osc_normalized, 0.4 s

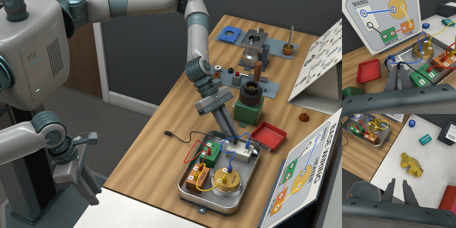R 523 -321 213, 29 13 -95, 39 -92 -1, 27. L 731 177 76, 67 -27 -70, -38 -93 0, 11. Base. Camera 1068 -912 1245, -34 64 -69, 89 46 0

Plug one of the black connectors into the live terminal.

[0.002, -0.001, -0.001, 0.000, 0.000, 0.000, 0.58, 0.007, 0.002, -0.013, 0.007, 0.007, -0.002, 1.00, 0.000, 0.000, 0.000]
